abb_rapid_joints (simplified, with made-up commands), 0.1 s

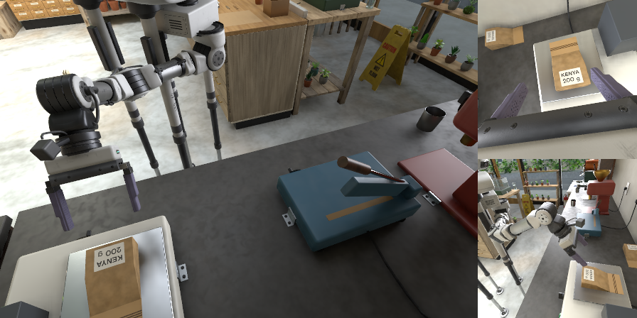R joints 107 92 -58 59 -102 78 -5, 446 -725 1129, 46 -46 -76, -71 -71 0, 110. Torso joints 623. Camera 789 -822 1531, -32 61 -73, 90 44 -2
MoveAbsJ [106.6,92.1,-57.6,59.5,-102.3,78.2,-5.2], v10, fine, tool0;
g_MoveTo 110.0;
Set_torso [623.0];

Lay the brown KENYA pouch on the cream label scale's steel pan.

MoveAbsJ [107.6,91.6,-55.6,62.6,-103.1,80.6,-3.6], v150, fine, tool0;
Set_torso [624.1];
